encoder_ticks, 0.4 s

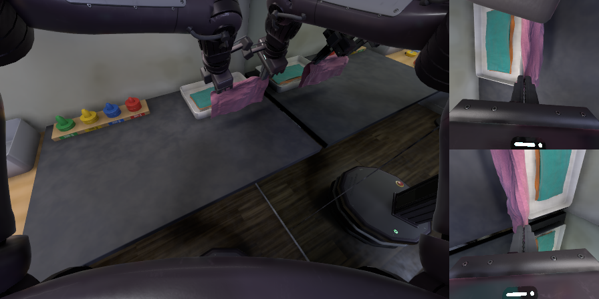R joints 120 16 -120 61 -64 16 24, 716 -144 180, 46 1 -89, 80 42 42, 2. L joints 128 7 -119 79 -65 15 97, 628 21 181, 46 1 -89, -80 -42 -42, 2. Torso joints 609. Base. Head 0 52. Camera 132 -1 492, 61 0 -79, 0 -100 0
3414,2226,680,2744,1318,2231,2320,2,3506,2125,691,2945,1311,2220,3157,2,609,0,0,2048,2049,2641

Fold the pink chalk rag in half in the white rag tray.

3397,2232,698,2749,1375,2181,2341,1,3507,2125,668,2944,1323,2165,3147,0,609,0,0,2048,2047,2640
